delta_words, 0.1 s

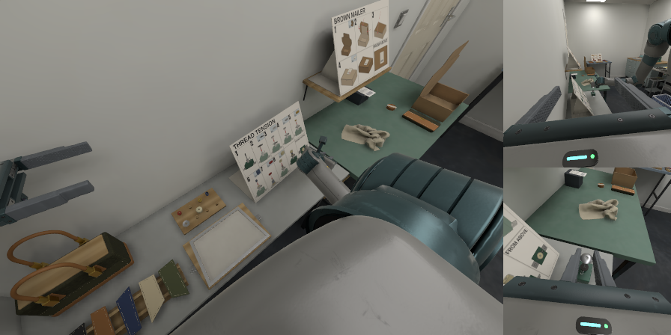R 349 712 602, 56 58 59, 73 0 -68, 28. L -356 340 262, 86 7 50, 51 -12 -85, 128. Camera 831, 0 80 60, 100 0 0

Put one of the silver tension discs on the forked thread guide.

R right 1 down 2 tipaway 0 close 28 L right 0 tipaway 0
